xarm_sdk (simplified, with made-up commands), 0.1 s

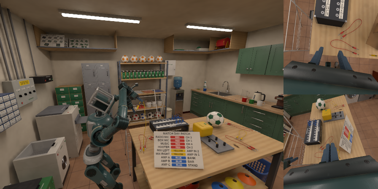R 397 -185 567, 75 9 -66, 11 -99 -1, 3. L 409 192 322, 45 -5 -89, -10 -99 0, 48. Base. Camera 131 -1144 862, 26 94 -23, 96 -27 -1
right.set_servo_cartesian([396.6, -185.3, 567.0, -179.1, -48.8, 5.4])
right.set_gripper_position(20)
left.set_servo_cartesian([409.0, 191.9, 322.2, 179.8, -26.7, -5.7])
left.set_gripper_position(368)
base.move(0.0, 0.0, 0.0)

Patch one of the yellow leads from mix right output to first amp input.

right.set_servo_cartesian([415.0, -175.1, 566.9, -179.1, -48.8, 4.3])
right.set_gripper_position(0)
left.set_servo_cartesian([417.5, 155.4, 339.5, 179.1, -30.3, -6.6])
left.set_gripper_position(393)
base.move(-0.2, -0.1, 0.0)
